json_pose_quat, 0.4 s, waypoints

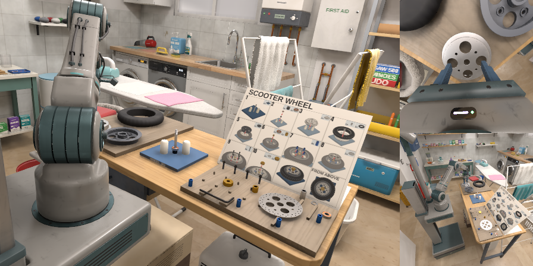R 504 457 72, 0 -1 -100, -77 -64 0, 70. Base. Camera -304 -491 482, 82 45 -35, 51 -85 10
{"arm": {"position": [0.504, 0.457, 0.072], "rotation": [0.003, 0.905, -0.425, 0.001], "gripper": 0.070}, "base": [0.000, 0.000, 0.000]}

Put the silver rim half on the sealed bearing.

{"arm": {"position": [0.503, 0.458, 0.038]}}
